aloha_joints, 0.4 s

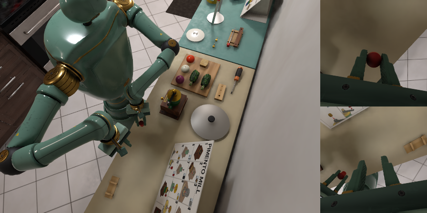R joints 113 80 -92 130 -127 112 21, 392 -350 238, 23 -3 -97, -14 -99 0, 30. L joints 81 -8 -95 96 -149 87 25, 349 -186 79, 20 -34 -92, -85 -53 1, 26. Torso joints 341. Base. Camera 619 -411 940, -23 37 -90, 90 44 -5
[1.410, -0.139, -1.661, 1.681, -2.596, 1.520, 0.430, 0.24, 1.965, 1.397, -1.604, 2.268, -2.219, 1.955, 0.366, 0.27, 0.341, 0.000, 0.000, 0.000]

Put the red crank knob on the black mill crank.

[1.585, 0.075, -1.538, 1.945, -2.490, 1.684, 0.467, 0.15, 1.965, 1.397, -1.605, 2.268, -2.219, 1.955, 0.366, 0.27, 0.341, 0.000, 0.000, 0.000]
